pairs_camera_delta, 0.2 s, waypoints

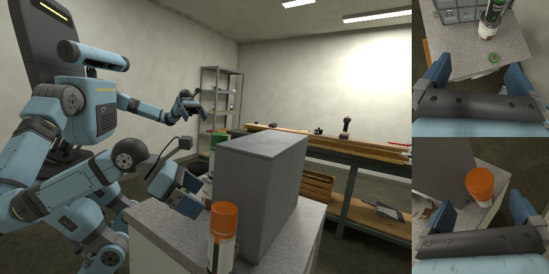R -23 138 456, 81 57 15, 3 22 -98, 94. L -51 -100 1004, 36 74 -57, -87 5 -48, 94. Camera 434, 6 -98 -21

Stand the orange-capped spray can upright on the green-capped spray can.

R: position x=+1 y=+0 z=+0 rotation rx=+0.0 ry=+0.1 rz=+0.0 | L: position x=+0 y=+0 z=+0
